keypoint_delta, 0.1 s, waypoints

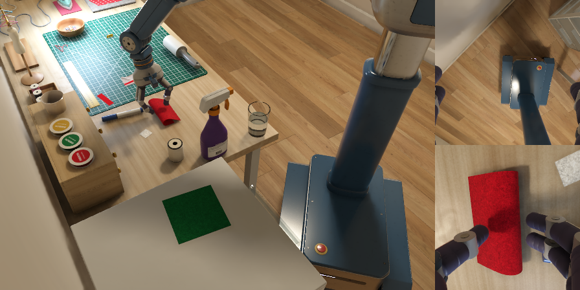R -195 817 963, 17 98 -10, -87 10 -49, 38, tips 0 -28 145, 12 27 147, -12 27 147. L 628 373 349, 0 100 0, -97 0 23, 126, tips 0 75 145, 12 -74 147, -12 -74 147. Camera 859, 0 72 69, 100 0 0

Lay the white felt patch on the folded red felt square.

R493497480494501505508501504t500504500i500497500m500497500 L500500499501500500501500500
